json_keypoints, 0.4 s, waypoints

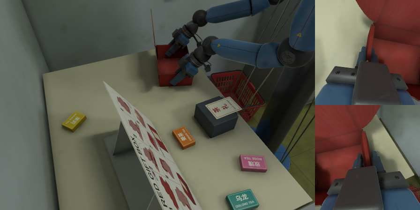R 453 -204 835, 64 8 -76, 9 -100 -3, 31. L 428 17 832, 63 6 -77, 10 -99 0, 13. Base. Camera 468 855 1537, 3 -70 -72, -100 -4 0
{"right": {"points": [376.2, -213.3, 926.5, 450.9, -178.0, 835.8, 455.3, -229.2, 834.1]}, "left": {"points": [351.7, 9.0, 924.1, 429.5, 0.2, 831.7, 426.1, 32.9, 831.5]}, "base": [0.0, 0.0, 0.000]}

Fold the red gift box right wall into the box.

{"right": {"points": [377.0, -215.0, 921.3, 452.9, -197.8, 829.4, 454.6, -217.8, 829.3]}, "left": {"points": [351.8, 9.1, 919.1, 430.3, 4.1, 827.6, 427.8, 27.9, 827.3]}, "base": [0.0, -0.1, 0.000]}
